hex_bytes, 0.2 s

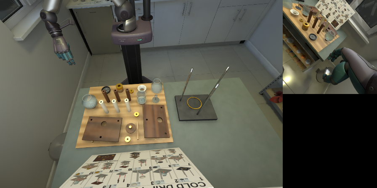R -461 498 634, 0 100 0, 36 0 -93, 52, tips 15 15 124, 24 82 126, 6 82 125, -10 40 66, -21 39 59. Base. Camera 662, -4 82 58, 100 5 0

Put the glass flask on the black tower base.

9E398B80B8027F86B964880176380D80C8418007FE85080D7F480580A805803817800800800
